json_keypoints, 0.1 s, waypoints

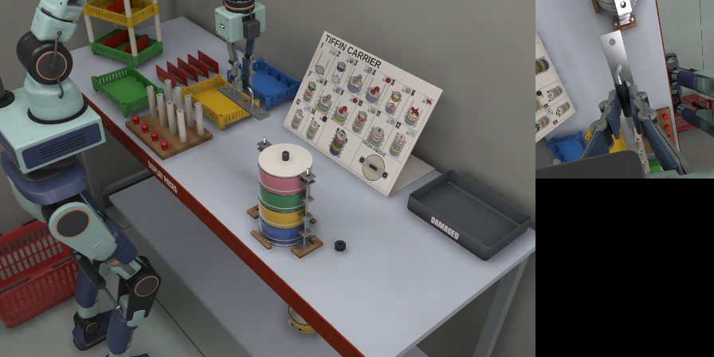R 356 -361 310, 1 1 -100, -100 0 -1, 14. Base. Camera -353 -1364 1011, 48 61 -63, 79 -62 0
{"arm": {"points": [355.0, -362.7, 430.3, 373.4, -360.9, 310.6, 339.3, -360.8, 310.2]}, "base": [0.0, 0.0, 0.000]}

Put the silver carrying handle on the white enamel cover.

{"arm": {"points": [310.5, -453.6, 431.0, 321.2, -452.2, 311.1, 301.2, -451.7, 311.0]}, "base": [0.0, -0.3, 0.000]}
